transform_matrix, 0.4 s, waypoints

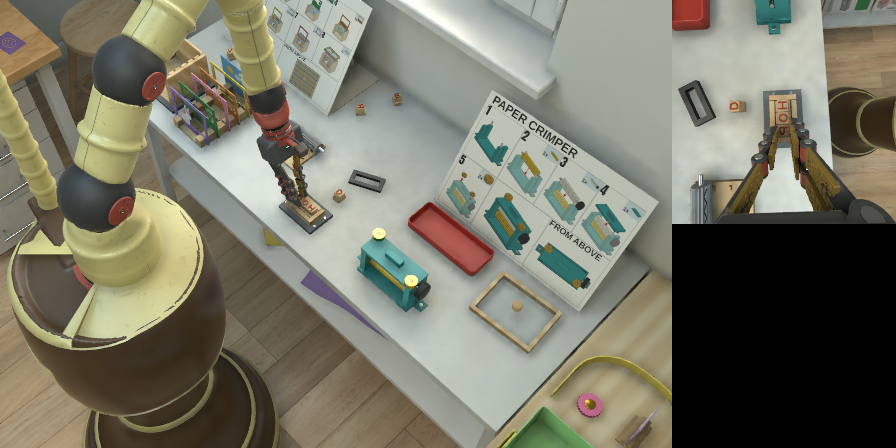R 461 60 802, 5 -29 -96, -99 -16 0, 17. Camera -84 -877 2254, 32 46 -83, 82 -57 0
matrix: 0.148 -0.988 0.048 0.461 -0.945 -0.155 -0.288 0.060 0.292 -0.003 -0.956 0.802; gripper: 0.017

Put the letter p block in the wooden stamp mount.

matrix: 0.148 -0.988 0.047 0.460 -0.945 -0.155 -0.289 0.060 0.293 -0.002 -0.956 0.802; gripper: 0.032
